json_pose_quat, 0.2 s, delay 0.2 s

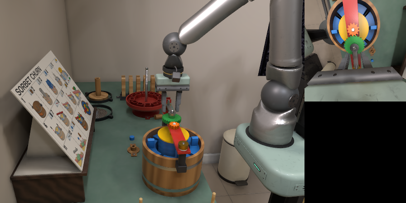R 402 -62 238, 0 1 -100, 100 -2 0, 36. Base. Camera 596 734 632, -14 -90 -41, -99 14 3
{"arm": {"position": [0.402, -0.062, 0.238], "rotation": [0.003, -0.714, -0.700, -0.003], "gripper": 0.036}, "base": [0.000, 0.000, 0.000]}

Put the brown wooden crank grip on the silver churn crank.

{"arm": {"position": [0.402, -0.063, 0.255], "rotation": [0.002, -0.714, -0.700, -0.002]}}
